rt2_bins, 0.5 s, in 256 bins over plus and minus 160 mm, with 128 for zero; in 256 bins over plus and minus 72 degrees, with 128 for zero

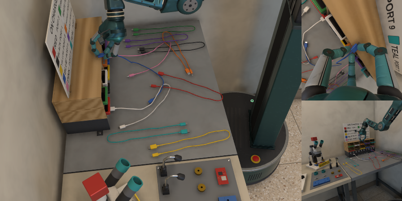R 593 218 212, 41 10 -90, 64 -74 21, 19, tips 0 -13 152, 23 13 152, -13 7 151. Base. Camera 245 1081 1058, 13 -61 -78, -99 -14 -6

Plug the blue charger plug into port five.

0 128 128 128 128 128 128 254 128 134 129 129 128 130 133 125 129 128 128 128
